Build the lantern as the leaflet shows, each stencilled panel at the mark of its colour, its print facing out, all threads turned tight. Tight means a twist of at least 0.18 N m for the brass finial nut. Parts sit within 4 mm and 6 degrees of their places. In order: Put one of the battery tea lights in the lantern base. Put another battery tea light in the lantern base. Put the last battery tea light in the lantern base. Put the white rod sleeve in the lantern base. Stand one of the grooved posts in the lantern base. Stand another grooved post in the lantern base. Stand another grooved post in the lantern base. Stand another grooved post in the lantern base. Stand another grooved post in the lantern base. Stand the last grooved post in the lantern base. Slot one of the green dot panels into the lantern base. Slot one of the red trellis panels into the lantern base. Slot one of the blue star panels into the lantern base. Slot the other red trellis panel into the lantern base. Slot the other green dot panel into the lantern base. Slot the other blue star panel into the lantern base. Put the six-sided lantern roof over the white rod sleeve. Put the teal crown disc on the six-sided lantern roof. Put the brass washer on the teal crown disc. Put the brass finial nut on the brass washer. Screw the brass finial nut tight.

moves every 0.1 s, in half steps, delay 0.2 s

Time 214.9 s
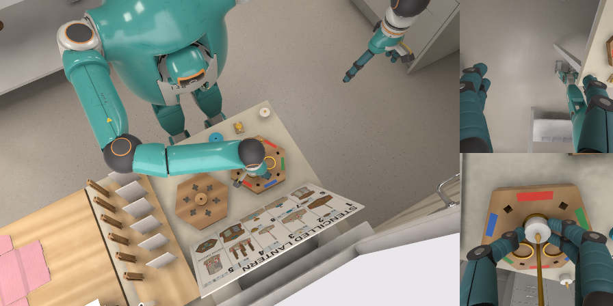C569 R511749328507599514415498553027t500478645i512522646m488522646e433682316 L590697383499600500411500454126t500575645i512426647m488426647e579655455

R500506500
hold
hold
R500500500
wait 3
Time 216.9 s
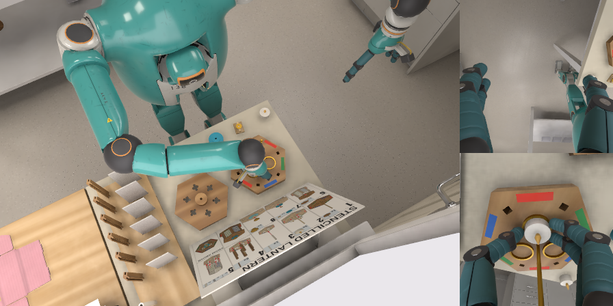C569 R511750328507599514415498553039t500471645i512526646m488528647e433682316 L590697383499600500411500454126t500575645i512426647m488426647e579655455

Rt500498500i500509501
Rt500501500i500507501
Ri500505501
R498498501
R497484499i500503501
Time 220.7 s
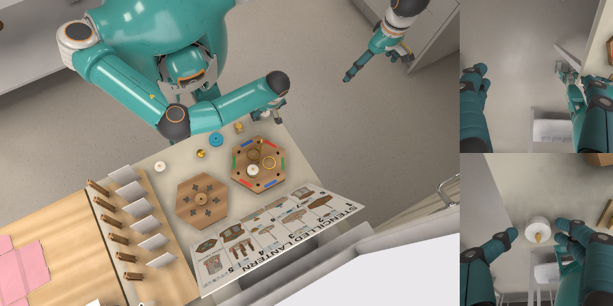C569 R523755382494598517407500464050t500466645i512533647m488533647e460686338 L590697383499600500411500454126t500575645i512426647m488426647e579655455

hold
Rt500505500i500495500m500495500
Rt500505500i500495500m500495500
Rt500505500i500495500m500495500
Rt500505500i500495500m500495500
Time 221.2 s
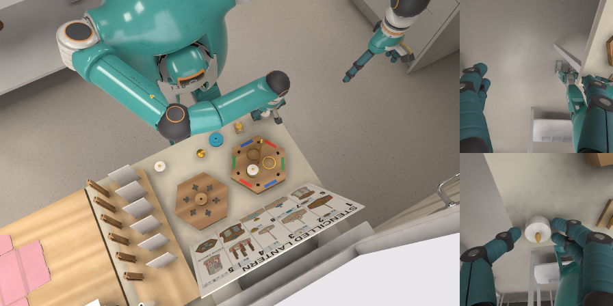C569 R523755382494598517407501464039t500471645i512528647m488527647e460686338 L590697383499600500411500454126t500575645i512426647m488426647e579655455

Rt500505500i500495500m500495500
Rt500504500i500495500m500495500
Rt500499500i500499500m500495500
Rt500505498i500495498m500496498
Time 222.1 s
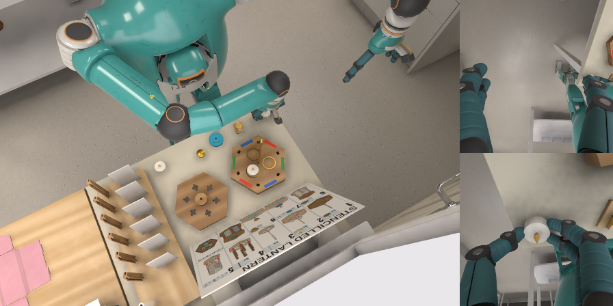C569 R523755382494598517407500463027t500477645i512522646m488521646e460686338 L590697383499600500411500454126t500575645i512426647m488426647e579655455

R506450467500474500500
R511452436500454500500t500515495i500488496m500489497
R516466409500436500500
R519482393500426500500i500487496
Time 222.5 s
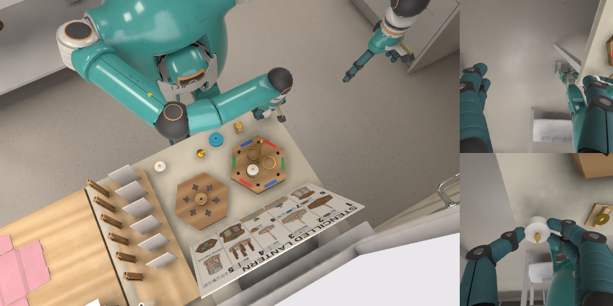C569 R523746377492598515413501450027t500477645i512522647m488521646e460681337 L590697383499600500411500454126t500575645i512426647m488426647e579655455

R518494390498420501500m500488496
R517498392498422501500
R511500396500428500500
R500500412499438498500
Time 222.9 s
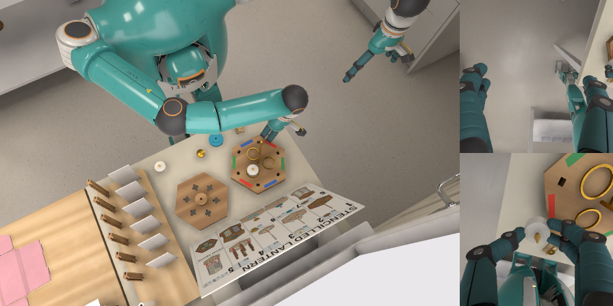C569 R527743356485598510447501415027t500477645i512522647m488521646e462679338 L590697383499600500411500454126t500575645i512426647m488426647e579655455

R482500436497454499500
R477504461497472499500
R483512484500486500500
R491512499
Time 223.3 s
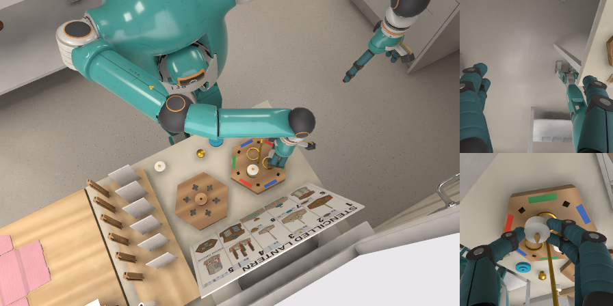C569 R526742337483598502490501401027t500477645i512522647m488521646e462678339 L590697383499600500411500454126t500575645i512426647m488426647e579655455

R498508501
hold
hold
hold
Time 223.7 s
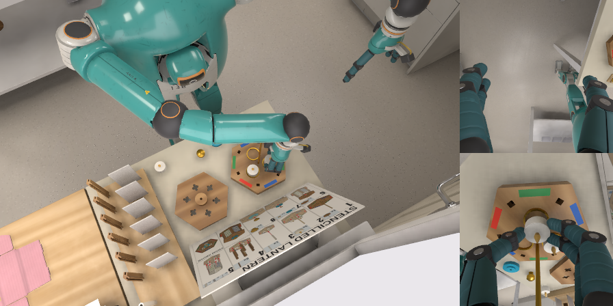C569 R524745335483598501496501400027t500477645i512522647m488521646e460679336 L590697383499600500411500454126t500575645i512426647m488426647e579655455

R499502503497500499500
R497508505496500495500
R497514503498500492500
R498516501499500496500
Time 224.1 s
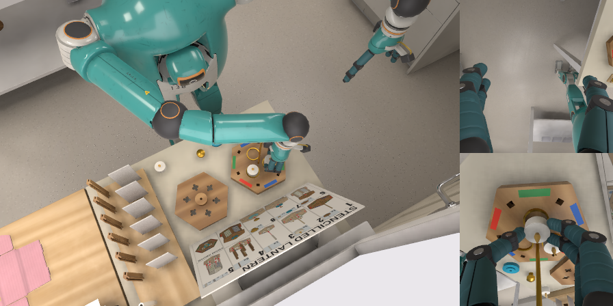C569 R524745335484599500496499400027t500477645i512522647m488521646e458679335 L590697383499600500411500454126t500575645i512426647m488426647e579655455

R500514500
R502510499
R500506500
R500506500
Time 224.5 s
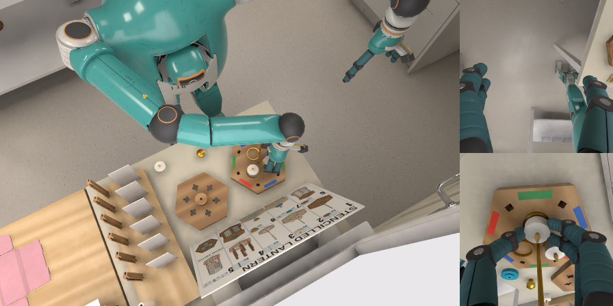C569 R524748335486599499496499400027t500477645i512522647m488521646e458681334 L590697383499600500411500454126t500575645i512426647m488426647e579655455

R500506500
R500506500
R500504500
R500506500
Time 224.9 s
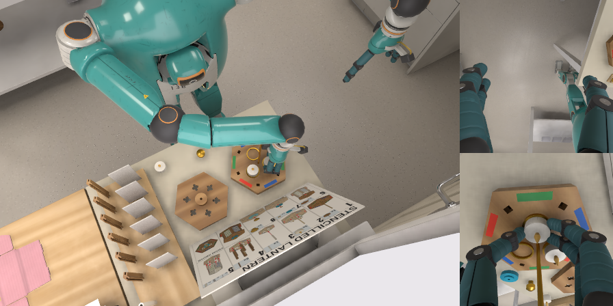C569 R524750335486599499496499400027t500477645i512522646m488521646e458681334 L590697383499600500411500454126t500575645i512426647m488426647e579655455

hold
hold
R500500500500500500500
hold
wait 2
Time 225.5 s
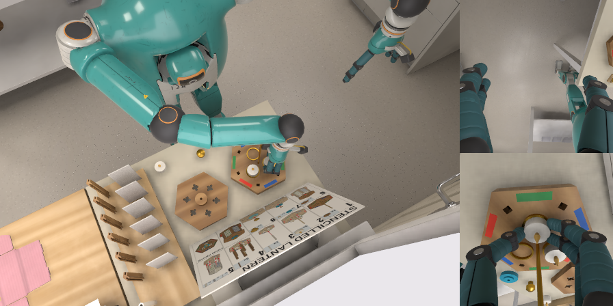C569 R524750335486599499496498400027t500477645i512522646m488521646e458681334 L590697383499600501411500454126t500575645i512426647m488426647e579655455

Rt500514495i500490497m500491497
R500502500t500506498i500496499m500496499
R500504500t500499500i500501500m500501500
Rt500498500i500502500m500502500
R501504502t500497500i500503500m500503500
Rt500496500i500504500m500504500
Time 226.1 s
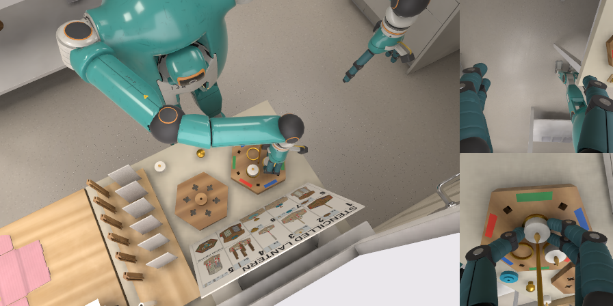C569 R524750335486599499496498400029t500476645i512523646m488522646e458681334 L590697383499600500411500454126t500575645i512426647m488426647e579655455

R500502500t500490500i500510500m500510500
Rt500490500i500511500
Rt500494500i500511500m500506500
Rt500499500
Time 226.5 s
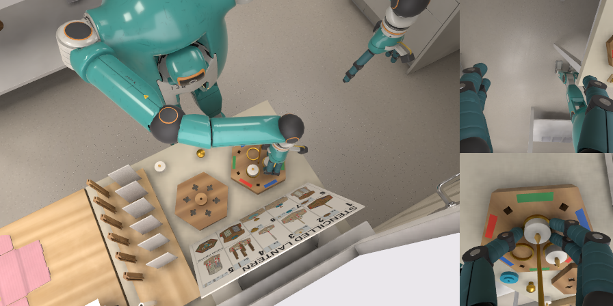C569 R524750335486599499496498400038t500471645i512527646m488527646e458682334 L590697383499600500411500454126t500575645i512426647m488426647e579655455

Ri500505500
hold
R500498500i500501501
R502486499i500500501
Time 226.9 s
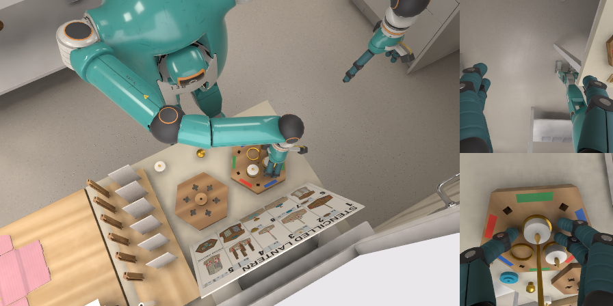C569 R524750335486599499496498400052t500466645i512537646m488533646e458682334 L590697383499600500411500454126t500575645i512426647m488426647e579655455

R503470501i500497500
R504444501500498500500i500496500
R504420499
R497400499503496501500
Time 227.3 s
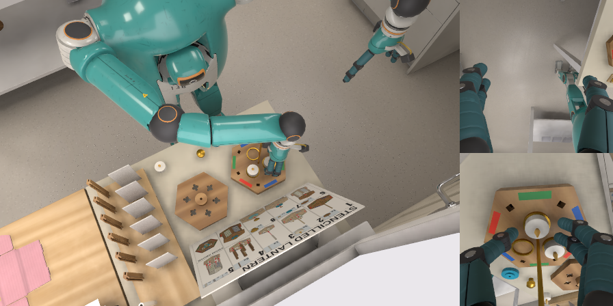C569 R524743335486599499496498400051t500466645i512535647m488533646e458678334 L590697383499600500411500454126t500575645i512426647m488426647e579655455

R485390500503492501500i500499500
R452410500501490502500i500499500
R416442499501488502500
R392470496501488502500
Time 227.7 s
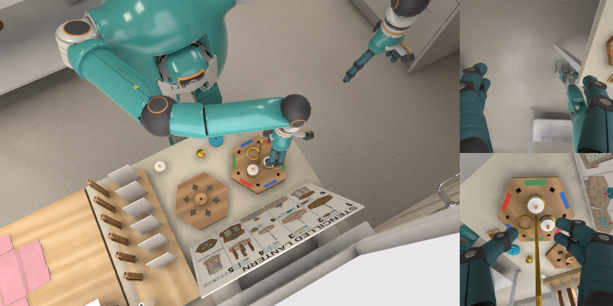C569 R520722336486599498502499400050t500466645i512534647m488533646e453665330 L590697383499600500411500454126t500575645i512426647m488426647e579655455

R379490496503488501500
R375500497503488503500
R374502499501486504500
R374502499501486504500
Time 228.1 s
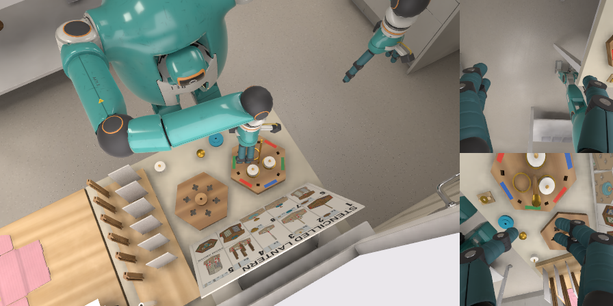C569 R498717334486599497510499401050t500466645i512533647m488533646e436663318 L590697383499600500411500454126t500575645i512426647m488426647e579655455

R374504498503486503500
R375504497503486503500
R376502499501488504500
R376508499501488504500
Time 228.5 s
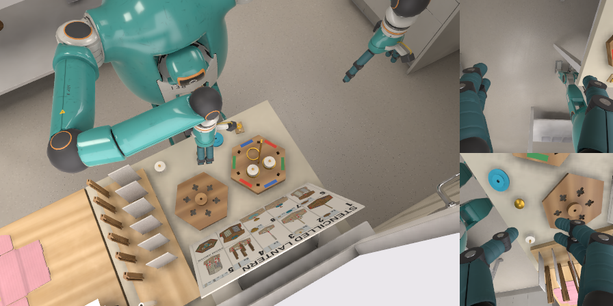C569 R467718334486599496523499403050t500466645i512533647m488533646e405662309 L590697383499600500411500454126t500575645i512426647m488426647e579655455

R378516498503488503500
R399542498503488501500e396510516
R427572500501490502500
R458584500501492504500
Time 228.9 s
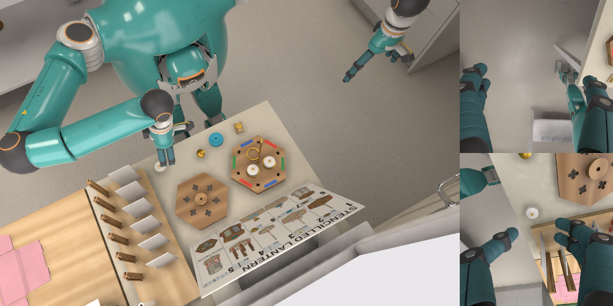C569 R441722333485599494531499405050t500466645i512533647m488533646e380663311 L589697383499600500411500454126t500575645i512426647m488426647e579655455

R485578500501494502500
R498558501500496500500
R501540502
R501522502
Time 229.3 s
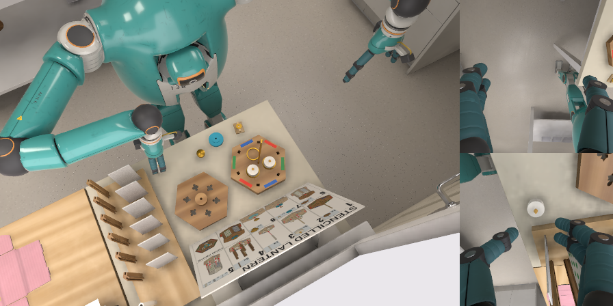C569 R436737333484599494536500407050t500466645i512533647m488533646e375670311 L590697383499600500411500454126t500575645i512426647m488426647e579655455

hold
hold
R499512498
R497526499
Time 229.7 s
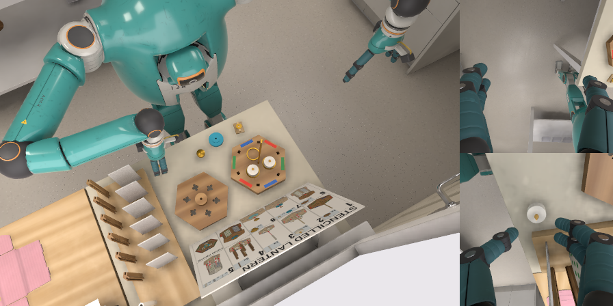C569 R436741333484599494536500407050t500466645i512533647m488533646e376674311 L590697383499600500411500454126t500575645i512426647m488426647e579655455

R496540501
R498550501
R498548501
R500538500
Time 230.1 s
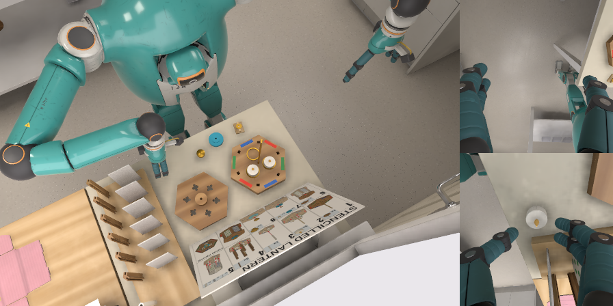C569 R435750333484599494536500407050t500466645i512533647m488533646e376679311 L590697383499600500411500454126t500575645i512426647m488426647e579655455

R500524500
R500512500
hold
hold
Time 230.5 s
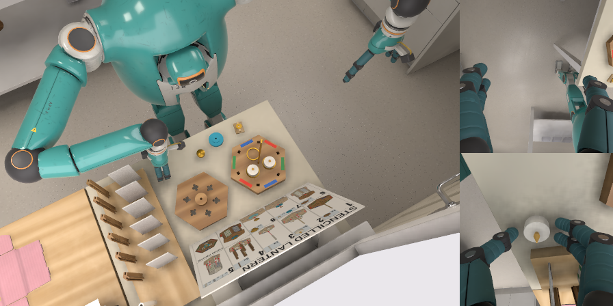C569 R435755333484599494536500407050t500466645i512533646m488533646e376683311 L590697383499600500411500454126t500575645i512426647m488426647e579655455

Rt500504500i500496500m500496500
Ri500495500m500495500
Rt500504500m500495500
R499502503t500504500i500495500m500495500
Rt500504500i500495500m500495500
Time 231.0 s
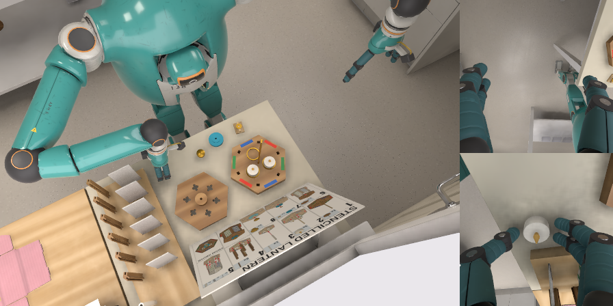C569 R436755333485599494536500407044t500469645i512531646m488529647e376683311 L590697383499600500411500454126t500575645i512426647m488426647e579655455

Rt500504500i500495500m500495500
Rt500504500i500495500m500495500
Rt500504500i500495500m500495500
Rt500504500i500495500m500495500
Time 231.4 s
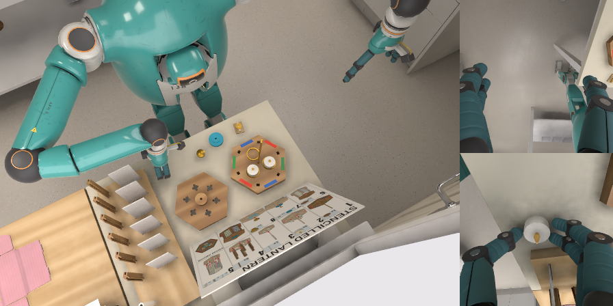C569 R435755333485599494536500407035t500474645i512528646m488524646e376683311 L590697383499600500411500454126t500575645i512426647m488426647e579655455

Rt500499500i500495500m500501500
Ri500495500m500501500
R500502500i500495500
hold
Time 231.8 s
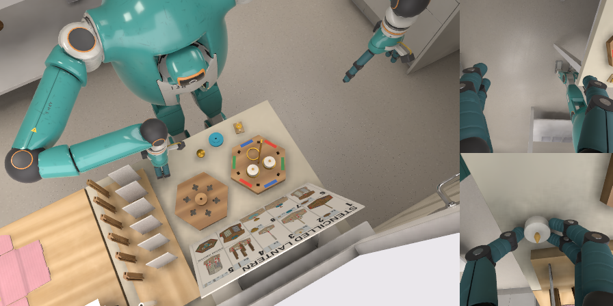C569 R435755333485599494536500407030t500476645i512524646m488522647e376683311 L590697383499600500411500454126t500575645i512426647m488426647e579655455

Ri500500501m500499500
Rt500507499i500496499m500495499
Rt500513496i500492497m500490497
R499500503t500517495i500487496m500487496
R501488502501498502500t500515495e504486499
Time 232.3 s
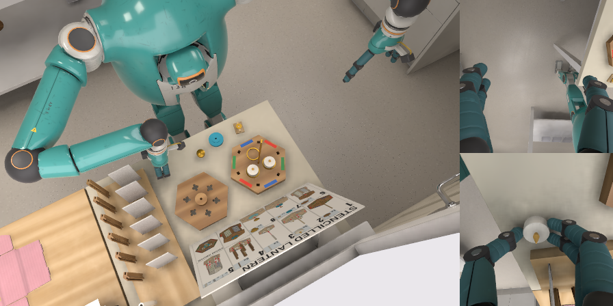C569 R436755333485599494536500407029t500475645i512522647m488521647e376683311 L590697383499600500411500454126t500575645i512426647m488426647e579655455

R504470501500496500500t500515495i500487496m500487496e508476498
R524456503500486500500
R548454506501474502500m500488496
R580460509500458500500
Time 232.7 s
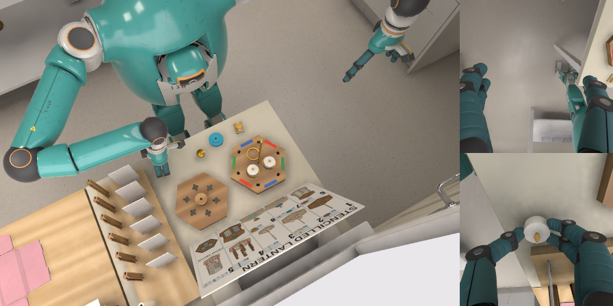C569 R436752333485599493537500407027t500477645i512522646m488520646e376680311 L590697383500600500411500454126t500575645i512426647m488426647e579654455

R601474515500446500500
R612486515500438500500
R614492515500432500500
R612498515500430500500
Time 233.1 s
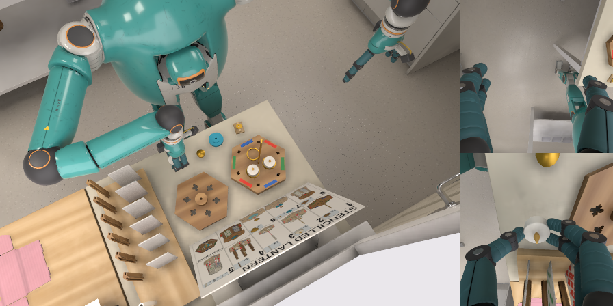C569 R455744336487599488568500427027t500477645i512521646m488520646e400678307 L590697383500600501411500454126t500575645i512426647m488426647e579655455

R612500517499430498500
R614500517499430498500
R614500515499432498500
R607500513499440498500
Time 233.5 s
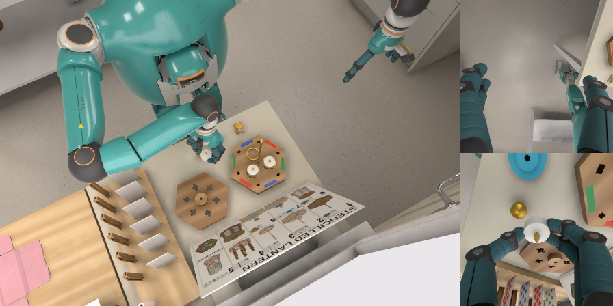C569 R477743339493598484594501465027t500477645i512521646m488520646e417679310 L590697383500600501411500454126t500575645i512426647m488426647e579655455

R596500512499450498500
R581500510499460498500
R563502508499472498500
R539508505501484497500
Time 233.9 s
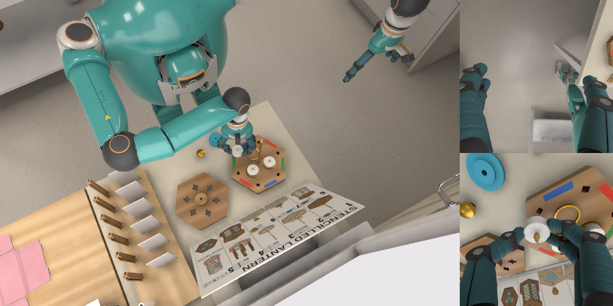C569 R503743343502598483599501514027t500477645i512521646m488520646e438678318 L590697383500600501411500454126t500575645i512426647m488426647e579655455

R518512503
R504510501
hold
hold
